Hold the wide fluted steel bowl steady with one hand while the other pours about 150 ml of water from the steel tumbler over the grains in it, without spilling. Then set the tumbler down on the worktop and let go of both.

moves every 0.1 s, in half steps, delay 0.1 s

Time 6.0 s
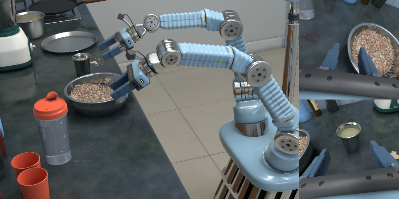C529 R443696715411540476474500597094e574681734 L460692621417555499488485598045e582687641

R444536489 L461522500
R436540486502500497500 L454526499
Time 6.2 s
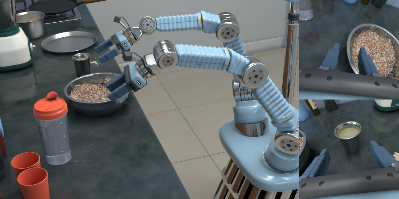C529 R437700714412542477475500597094e566684731 L456695621417556499488485598045e576691641

R435538485 L458524501501500498500
R439534486 L465520501
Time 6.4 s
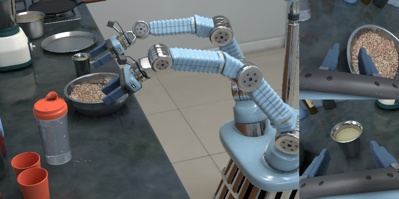C529 R432704713412543478475500597094e563686729 L452697621417556499488484598045e573693641

R451524488 L475514499
R468514491 L484508500499500502500
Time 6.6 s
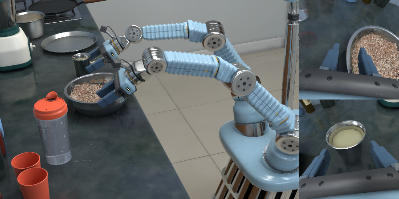C529 R423709711413543478475500597094e554691727 L447700621418557499488484598045e567698640

R482506494 L491502499
R492500498 L496500502
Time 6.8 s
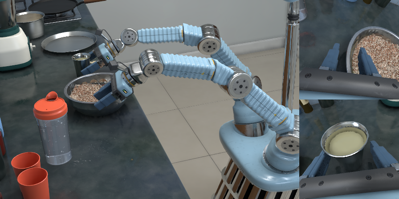C529 R420710710413543478475500597094e551693726 L446701621417556499488484598045e566699640

hold
R501496498
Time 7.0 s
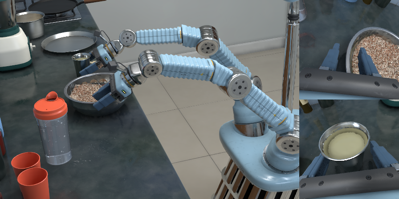C529 R420710710413543478475500597094e551693726 L445701621417556499488485598045e566699640

hold
R503496499500500500460 L503496499500500500460
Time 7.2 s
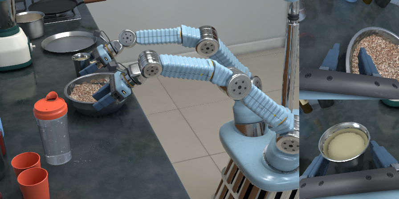C529 R419710710413543478475500597094e551693726 L445701621417556499488485598045e566699640

R502496501500500500460 L503496499500500500460
R502496501500500500460 L502498501500500500460
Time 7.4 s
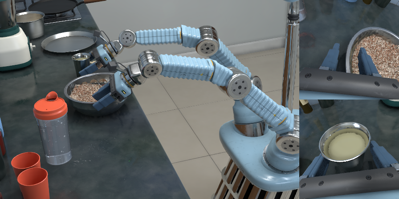C529 R419710710413543478475500597080e551693726 L445701621417556499488485598035e566699640

R502498501500500500460 L502498501500500500472
R503498499500500500490
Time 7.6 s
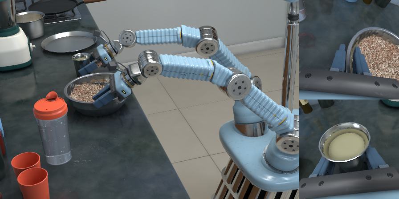C529 R419710710413543478475500597065e551693726 L445701621417556499488484598015e566699640

R503498499500500500490
R503492499500500500490
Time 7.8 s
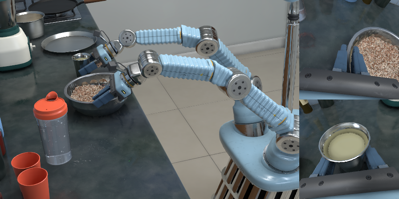C529 R419710710413543478475500597065e551693726 L445701621417556499489485598015e565699640

R503484499
R502468501
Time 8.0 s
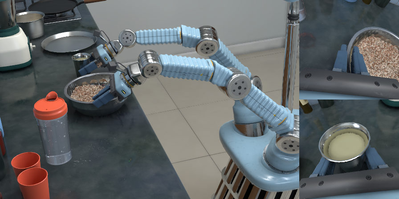C529 R419710709413543478475500597065e551693726 L445701621417556499489484598015e566699640

R503454502
R503450502
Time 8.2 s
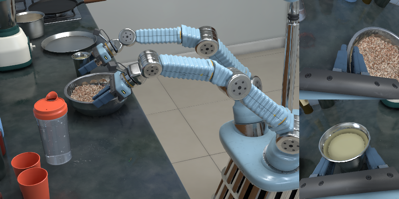C529 R419708710413543478475500597065e550694726 L445701621417556499489484598015e566699640

R503458499
R502474501
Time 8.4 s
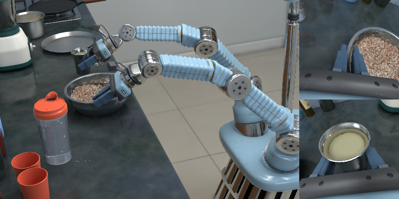C529 R420702710413543478475500597065e549694726 L445701621417556499489484598015e566699640

R502486501
hold
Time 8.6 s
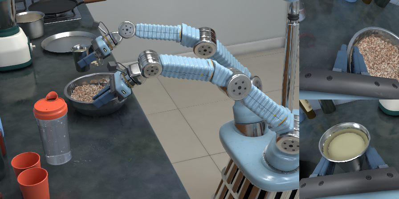C529 R420701710413543478475500597065e549695726 L445701621417556499489484598015e566699640

hold
hold
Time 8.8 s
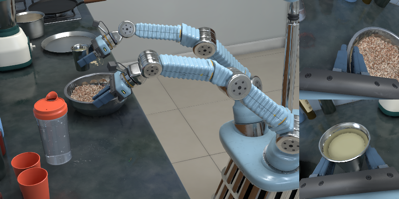C529 R419700710413543478475500597065e549695726 L445701621417556499489484598015e566699640

hold
hold
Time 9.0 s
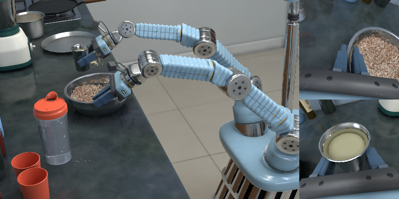C529 R419700710413543478475500597065e549695726 L445701621417556499489484598015e566699640

R504488498
R507478492502496501500
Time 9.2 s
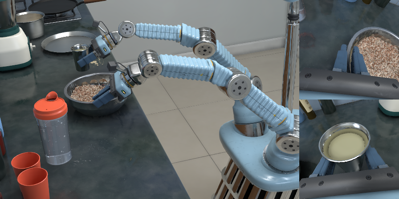C529 R420700710413543478475500597065e549695726 L445701621417556500489484598015e566699640

R514462471503488502500
R525448450506482501500
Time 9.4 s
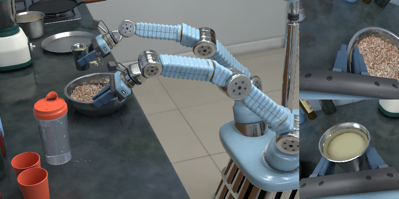C529 R420698708413543476473499596065e548695726 L445701621417556500489484598015e566699640

R535444428508478502500
R540448415510476503500
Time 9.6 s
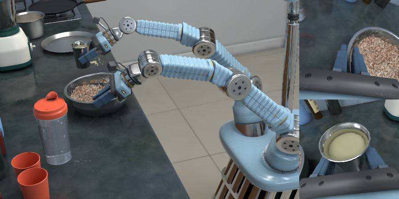C529 R423693702415544471467497594065e548695726 L445701621417556500489484598015e566699640

R545456406510474506500
R547466402512474507500
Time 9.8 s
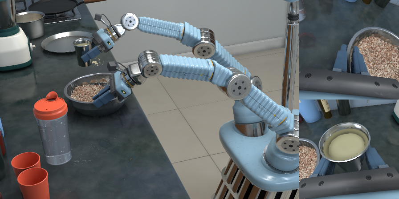C529 R427688693417544466459493591065e548696724 L445701621417556500489484598015e566699640

R548478401512474507500
R547486402515474506500
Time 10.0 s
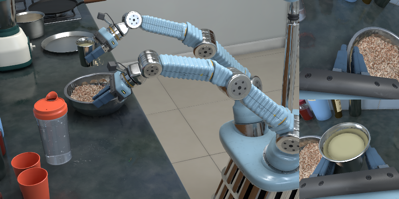C529 R431686683419543460451488586065e549696722 L445701621417556500489484598015e565699640

R543494409516476509500
R539502421517478510500
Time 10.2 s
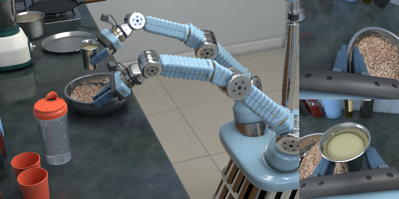C529 R436685673422544455444482581065e550696719 L445701621417556500489484598015e565699640

R532504437516484512500
R523502456518488513500
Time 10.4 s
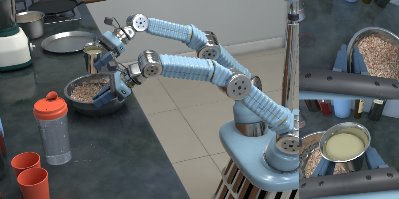C529 R439686665424544452439475575065e552696717 L445701621417556500489484598015e565699640

R513500477519492515500
R508498491519496515500e513500477
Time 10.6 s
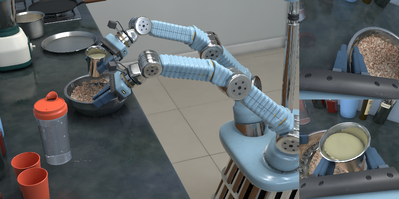C529 R441686661423543453438467571065e553696715 L445701621417556499489484598015e565699640

R502496501518500513500e511502481
R501496503516500512500
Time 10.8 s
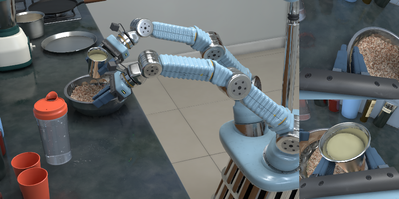C529 R441686661421542455439459568065e555696713 L445701621417556499489484598015e566699640

R498496508516500512500
R499494506515500513500
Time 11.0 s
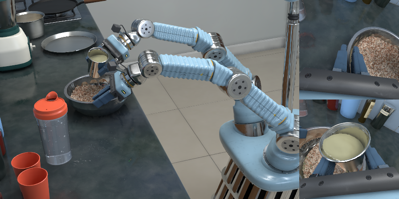C529 R441686661420542457441453565065e556695713 L445701621417556499489484598015e566699640

R500494504516500512500
R500494504515500511500
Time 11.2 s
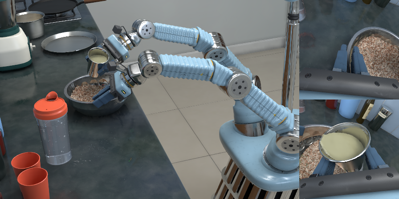C529 R441686662419541459442448563065e557695712 L445701621417556499489484598015e566699640

R500494504515500511500
R500494504515500513500
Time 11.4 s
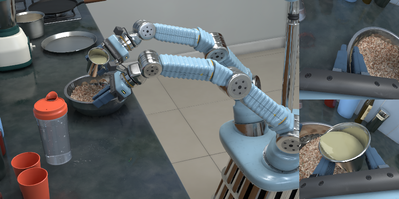C529 R440686662417540462445442560065e558695711 L445701621417556499489484598015e566699640

R501492503515500513500
R501492505516500512500
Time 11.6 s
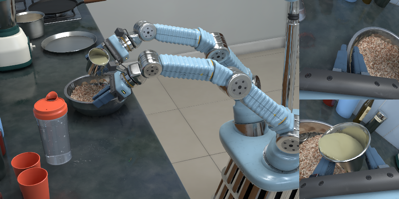C529 R440686662415538464448436556065e559695710 L445701621417556499489484598015e566699640

R501492503515500511500
R501492503515502511500
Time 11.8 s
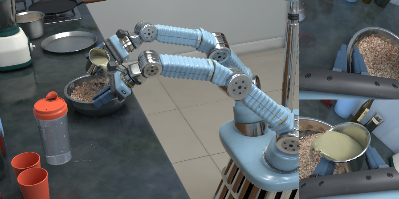C529 R440685663414537465450432553065e559695710 L445701621417556499489484598015e566699640

R501492503514502512500
R501492503515500513500
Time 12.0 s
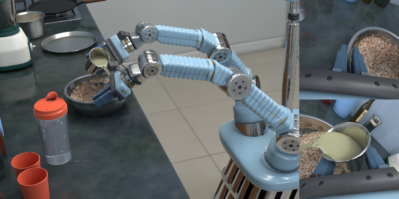C529 R440685663412535468453426549065e561695709 L445701621417556499489484598015e566699640

R502492501516500512500
R502492501516500512500
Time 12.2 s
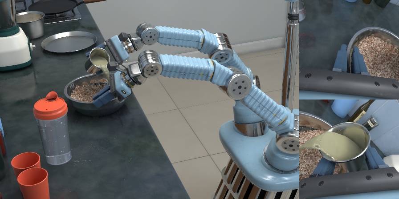C529 R440684663411533469456423546065e561695708 L445701621417556499489484598015e566699640

R503490502515500511500
R502492504515500511500
